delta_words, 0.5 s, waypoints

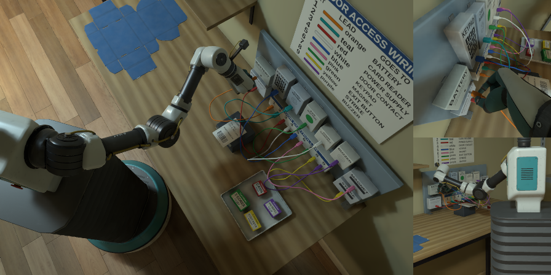R 125 1050 640, 37 79 49, 52 26 -81, 1, tips 17 35 124, 16 56 125, 6 45 63, -10 43 55, -22 42 51. Base. Camera 1216, -4 93 36, 100 5 0

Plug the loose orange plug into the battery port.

R right 1 down 1 away 1 tipaway 0 close 1t501511496i502489496m500500500r500500500l501499501 B500500500
